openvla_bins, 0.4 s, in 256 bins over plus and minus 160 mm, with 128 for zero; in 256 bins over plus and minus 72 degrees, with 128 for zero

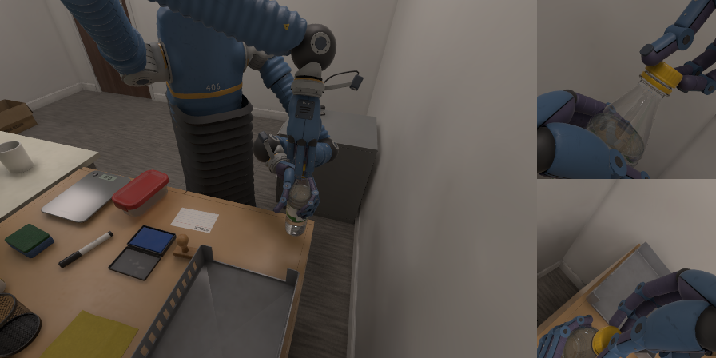R 80 -32 588, -1 68 73, -20 72 -67, 25, tips 15 22 145, 24 63 142, 6 62 142, -9 36 58. L 61 71 631, -15 77 -62, -99 -9 13, 44, tips 14 -3 144, 22 -66 141, 5 -57 142, -11 -67 139. Camera 609, 2 -78 -63

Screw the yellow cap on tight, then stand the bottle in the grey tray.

131 128 129 126 168 162 19 129 138 124 127 123 126 128 123 126 128 128 128 128 128 128 128 128 128 65 128 128 128 128 128 128 128 128 128 128 128 128
